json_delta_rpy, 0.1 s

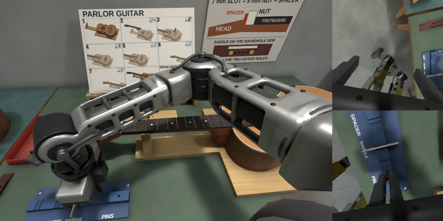R 339 22 874, 0 0 -100, 91 -42 0, 8. L 269 328 1033, 0 -1 -100, 65 -76 0, 110. Base. Head -30 41. Camera 113 -42 1280, 65 -38 -66, -50 -87 0

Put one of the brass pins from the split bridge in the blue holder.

{"right": {"position": {"x": 0.1, "y": 0.0, "z": -4.5}, "grip": 0.00}}
